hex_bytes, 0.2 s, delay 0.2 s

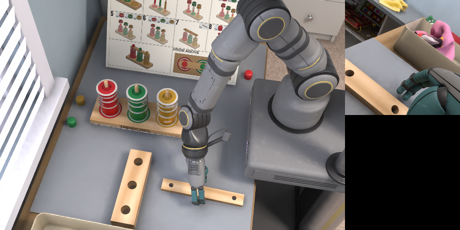R 97 1059 481, 20 98 -4, -21 0 -98, 48, tips 13 9 105, 20 69 105, 5 69 105. Base. Camera 1848, 1 83 56, 100 -2 0

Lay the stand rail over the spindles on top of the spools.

8007FD808817811804BBE80083A8018017F3801801807800800800800
